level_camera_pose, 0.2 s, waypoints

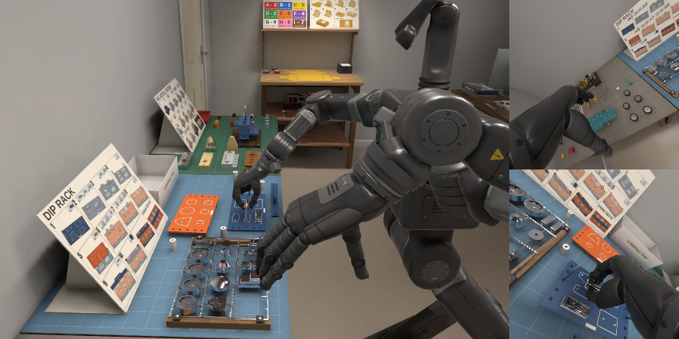R -23 627 1100, 0 100 0, -100 0 3, 10, tips 15 34 125, 24 58 126, 7 58 126, -10 43 56, -22 42 50. L 75 317 394, 0 100 0, 100 0 -3, 96, tips 15 12 123, 21 -106 124, 4 -106 125, -13 -107 122, -28 -104 102. Base. Camera 687, 0 42 91, 100 0 0
R494657525500600500400500503010t500500500i500500500m500500500r500500500l500500500 L519579348500600500600500497096t500500500i500500500m500500500r500500500l500500500 B500500500

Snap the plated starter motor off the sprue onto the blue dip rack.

R494662525500600500400500503000t500511497i499495499m499494497l501499500 L518579348
